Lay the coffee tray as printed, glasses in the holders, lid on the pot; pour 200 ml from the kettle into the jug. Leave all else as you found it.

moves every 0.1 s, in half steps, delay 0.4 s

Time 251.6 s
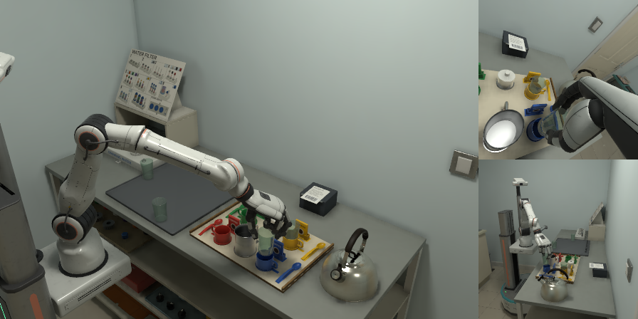C529 R521740557500600501599500516048t522531677i534598678m509602678r486561579l469560572e390646560

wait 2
R495498504
R495498506
hold
R497496501
hold
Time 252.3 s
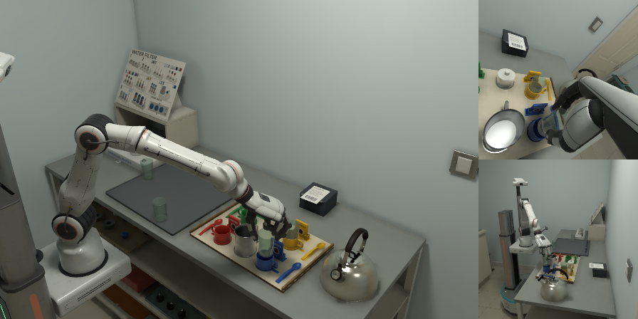C529 R521740558500600500599500516048t522531677i534598678m509602678r486561579l469560572e390646560

hold
R496500498502500501500
R494504495504500500500
R494514495504500500500
R495526497
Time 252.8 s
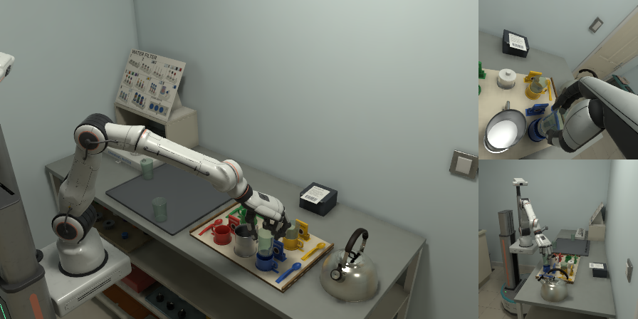C529 R520740558500600500599500516048t522531677i534598678m509602678r486561579l469560572e390646560

R496530500
R497524501
R498516499
R498508499
R497504501m499492498
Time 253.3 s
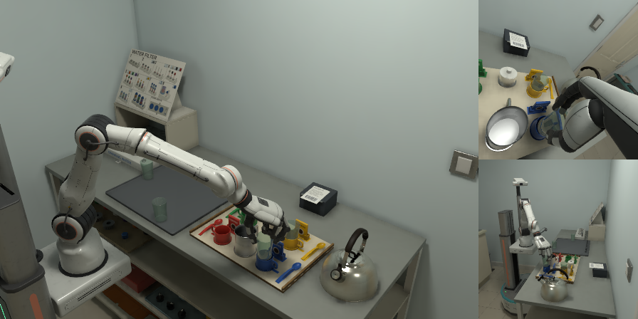C529 R519745558500600503599500516048t521531677i534598678m509602678r486561579l469560572e391647559

hold
hold
Rm500493498
Rt500504499i500499500m500497499
Rt500499500i500501500m501500500
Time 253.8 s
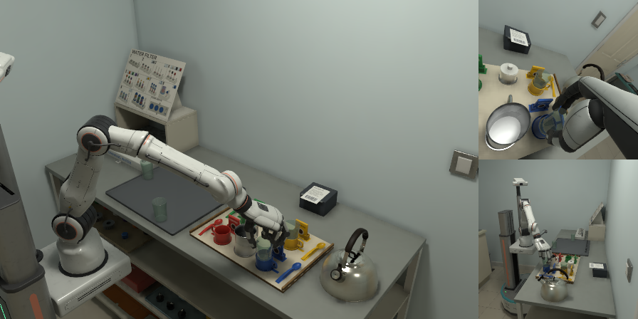C529 R519749558500600503599500516048t522531677i534598678m508602678r486561579l469560572e392647559

Rm500501500
Rt500499500i500502500m500502500
Rt500498500i500503500m500502500
Rt500497500i500504500m500503500
Rt500491500i500510500m500508500r500500504l500500503
Rt500491500i500511500m500510500r500496508l501497507
Rt500494500m500506500r500498505l502495506
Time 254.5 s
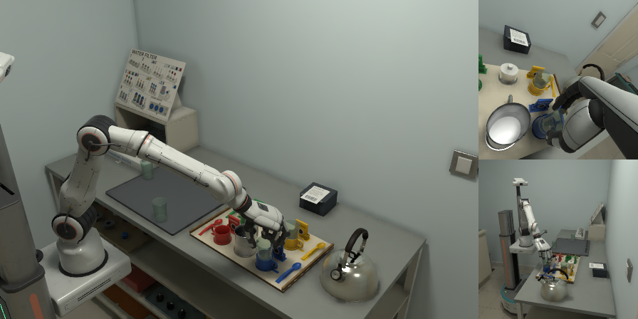C529 R519749558500600503599500516052t522529677i534600678m509605678r486561579l469560572e392647559

Rm500501500r500498508l501498506
Rr500499507l500501504
Rl500501504
R498490499
R498476499r500500501
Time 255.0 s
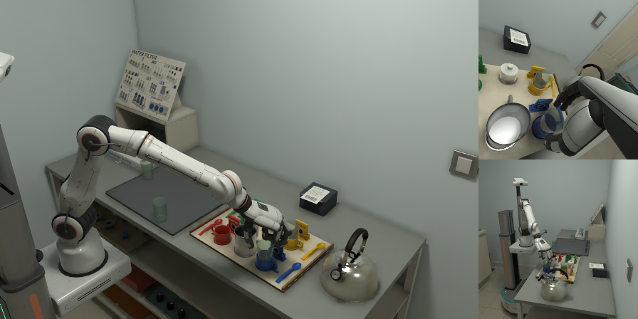C529 R519748558500600503599500516073t521520677i534612678m509614678r486559586l470555579e392647559

R497464501l501499501
R495462504
R484470519500498500500
R467482537
R446488560500496500500
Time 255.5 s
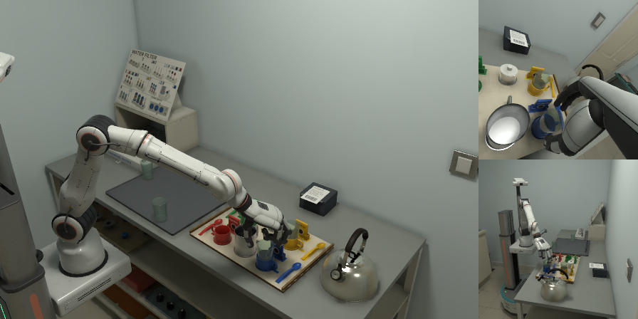C529 R519744557500600503599500516072t521519677i534613678m509614678r486557593l469556584e391646560

R429492580500494500500
R421496592500494500500
R416498596499494502500
R417500594499494502500
R416500596499492502500
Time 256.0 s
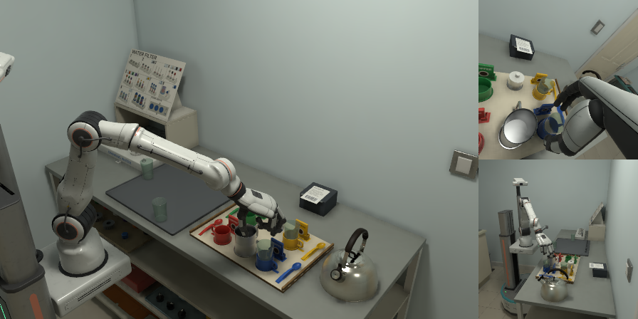C529 R511740567500600503598499518072t521519677i534613678m509614678r486557593l470555584e379643563

R415502598501492503500
R416502596501494503500
R416502596501494503500
R418500597501492503500
R419502595501492503500
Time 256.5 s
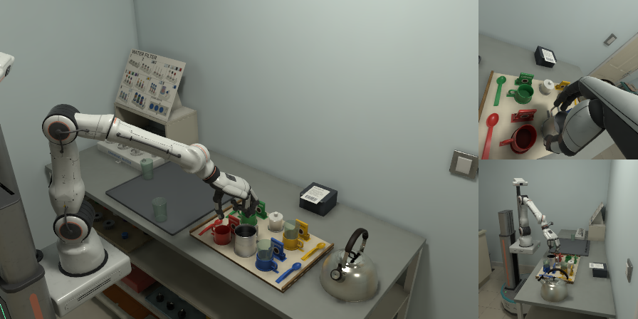C529 R489739594501600501597499524072t521519677i534613678m509614678r486557593l470555584e360640564

R419502595501492503500
R418502597501494503500
R416502596501494503500
R418502597503492504500
R419502595503492504500
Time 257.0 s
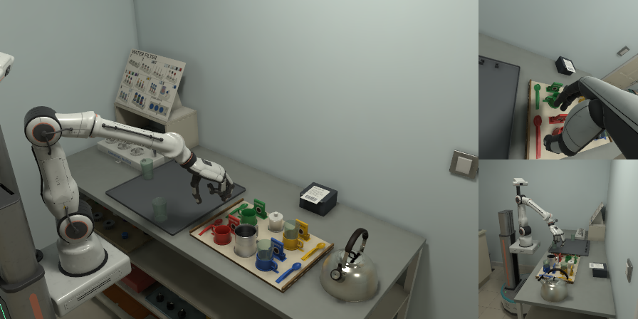C529 R467740620501600501595499530072t521519677i534613678m509614678r486557593l470555584e350641559

R418502597501494503500
R418502597501494503500
R418502597501492503500
R418502597501492503500
R418500597501492503500
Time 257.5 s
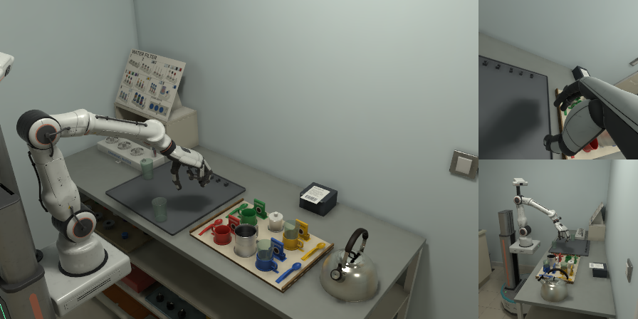C529 R445741647501600500594499535072t521519677i534613678m509614678r486557593l470555584e352641557

R418502597501494503500
R419502595501494503500
R421502596501492503500
R421502596501492503500
R419504595501494503500
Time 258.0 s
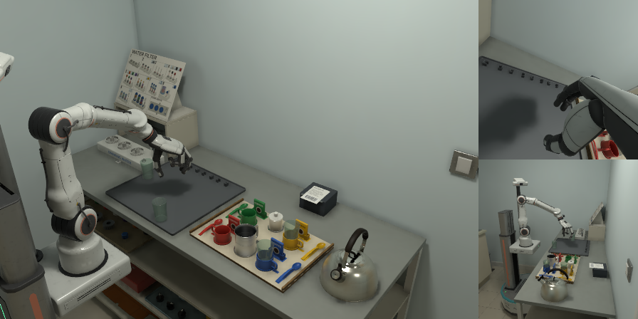C529 R422741673501600500591499541072t521519677i534613678m509613678r486557593l470555584e359640567

R422506590501494503500
R431510581502494501500
R450512562
R469512538504496502500
R485508517
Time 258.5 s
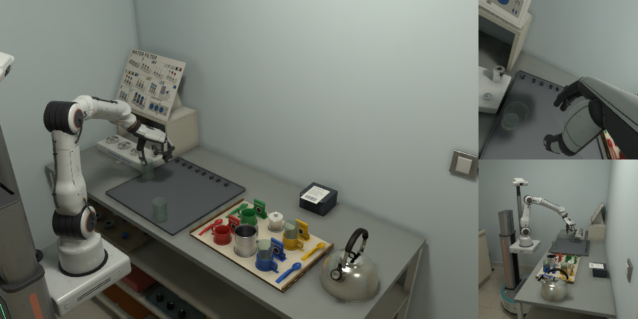C529 R400742700501600499589500546072t521519677i534613678m509613678r486557593l470555584e360643586

R495502504
hold
hold
R502498496
hold
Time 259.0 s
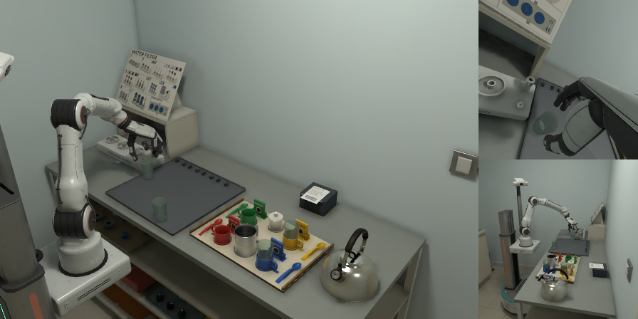C529 R390745712501600500587499549072t521519677i534613678m509613678r486557593l470555584e359645594

R502498496
R503498495
R504498493
hold
hold
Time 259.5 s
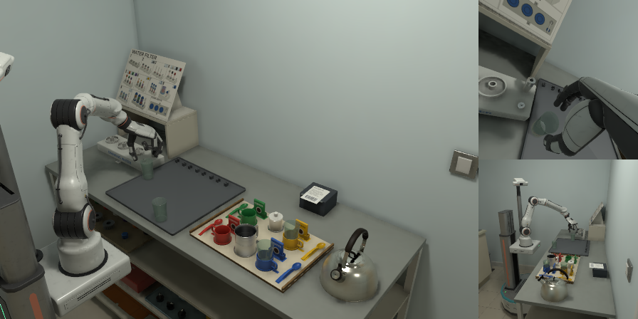C529 R390745712500600500587499549072t521519677i534613678m509613678r486557593l470555584e359645594

R501500498
R501508498
R500518500
R499530502
R501538503
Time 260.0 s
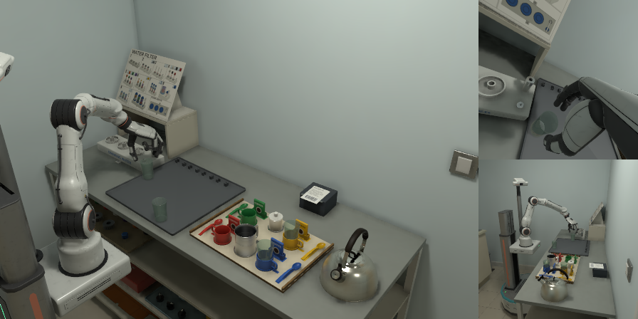C529 R390745712500600501587499549072t521519677i534613678m509613678r486557593l470555584e359645594

R502536501500500500500
R501528498
R501522498
R501516498500500500500
hold
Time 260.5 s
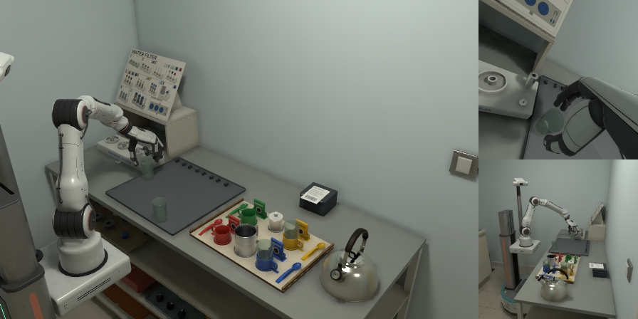C529 R390753713500600500587500549072t521519677i534613678m509613678r486557593l470555584e359647598

R500500496
R500498496
hold
hold
hold
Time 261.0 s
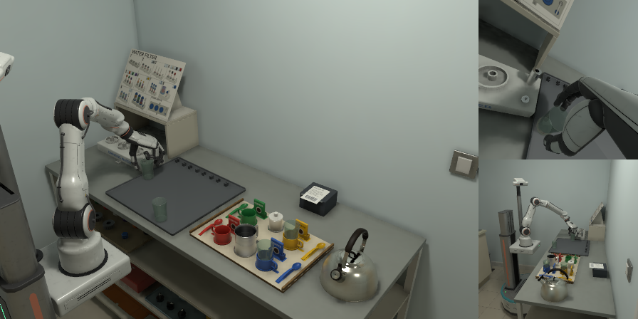C529 R390757713500600500587500549072t521519677i534613678m509613678r486557593l470555584e359647599

hold
R498498499
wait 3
Rt500505500i500495500m500494500
hold
Rt500505500i500495500m500494500
Rt500504500i500495500m500494500
Rt500504500i500495500m500494500
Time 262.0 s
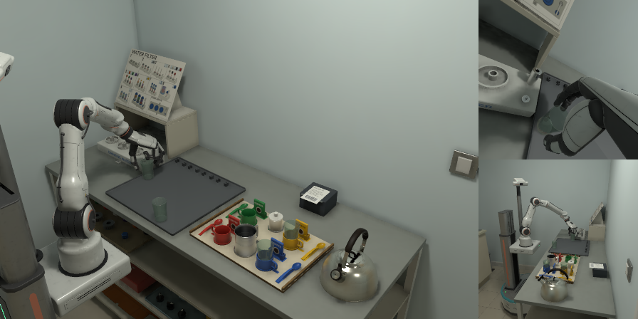C529 R390757713500600500587500549072t521519677i534613678m509613678r486557593l470555584e359647599

Rt500504500i500495500m500494500
Rt500504500i500495500m500494500
Rt500505500i500495500m500499500
R501498498t500500499i500495500
Rt500502499i499500500m500497499
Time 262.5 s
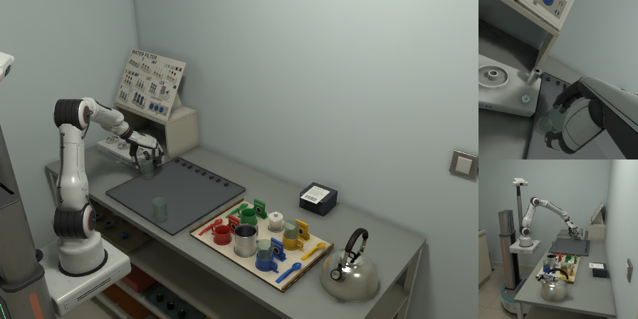C529 R390757713500600500587500549055t522527677i534604678m509603678r486557593l470555584e359647599

Rt500506499i499499500m500495499r500500499l500500499
Rt501511499i499498499m500494498r500500496l500500496
R501492498t501512498i500496499l501501496
R501480498i500495499m500494498r500500496l501501496
R504474493r500500496l501501496
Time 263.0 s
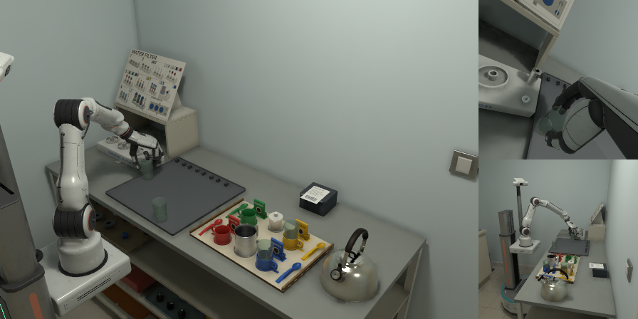C529 R390757713500600500587500549051t522528676i533600678m509600678r486557593l470555584e359647599

R511478488r500500496
R529482475500502500500t500510499r500501496l500501497
R553482460500506500500r499501496l500501497
R573482443500508500500
R588484431500508500500r499501496l500501497
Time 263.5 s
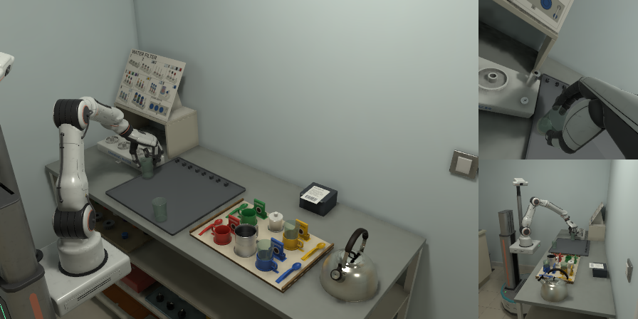C529 R391754712500600500587500549049t522530676i534600678m509600678r486557587l470557578e360647597

R596484424500508500500
R600484421500508500500
R599484423500508500500r500502499l500501499
R599484423499508497500
R599484423499510497500
